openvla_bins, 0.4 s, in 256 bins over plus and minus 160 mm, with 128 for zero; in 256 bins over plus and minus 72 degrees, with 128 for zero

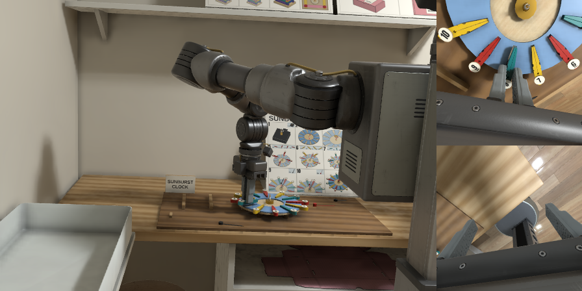R 719 -3 1434, -5 98 18, 89 13 -43, 110. L 87 156 1496, -5 98 18, 54 18 -82, 12. Camera 488, 5 -98 -19

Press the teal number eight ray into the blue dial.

128 128 128 128 128 128 255 127 135 129 128 127 127 17
